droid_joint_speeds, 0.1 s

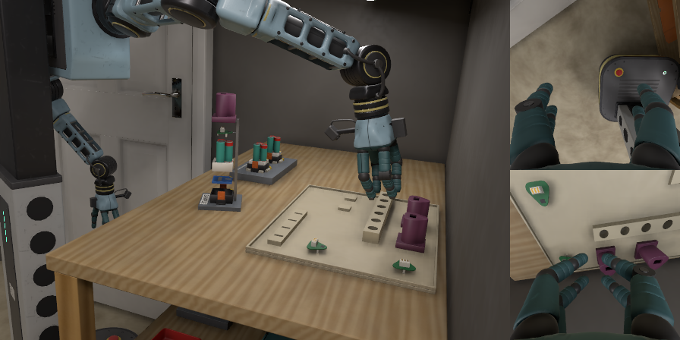R joints 63 103 -86 79 92 -56 -43, 319 -707 979, 15 -21 -97, 93 36 7, 18, tips 19 -17 131, 19 17 131, -19 17 131, -19 -17 131. L joints -9 38 -56 78 -161 43 -41, 182 248 588, 0 0 -100, 0 -100 0, 112, tips 19 66 131, 19 -66 131, -19 -66 131, -19 66 131. Torso joints 790. Base. Camera -372 -1151 1224, 63 73 -27, 77 -64 5

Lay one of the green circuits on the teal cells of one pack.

[-0.06, -0.47, -0.47, -1.32, 0.95, 0.41, -1.57, 0.84, 0.000, 0.000, 0.000, 0.000, 0.000, 0.000, 0.000, 0.000, 0.000, 0.000, 0.000, 0.000, 0.00, 0.00, 0.00, 0.00, 0.00, 0.00, 0.00, 0.00, 0.000, 0.000, 0.000, 0.000, 0.000, 0.000, 0.000, 0.000, 0.000, 0.000, 0.000, 0.000, 0.000, 0.000, 0.000, 0.00]
